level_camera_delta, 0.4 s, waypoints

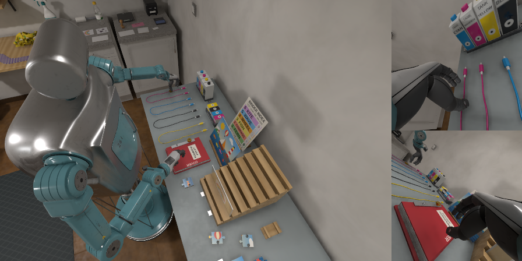R -79 920 490, 30 87 40, 52 -50 69, 32, tips 15 24 124, 24 70 125, 6 70 125. L -152 970 1115, 0 100 0, -57 0 -82, 46, tips 15 -17 124, 24 -77 125, 6 -77 125. Base. Camera 1020, 1 80 59, 100 -1 0

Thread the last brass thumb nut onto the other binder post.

Rt500500500i500500500 L481498505500449500501t500500500i500500500m500500500 B500500500
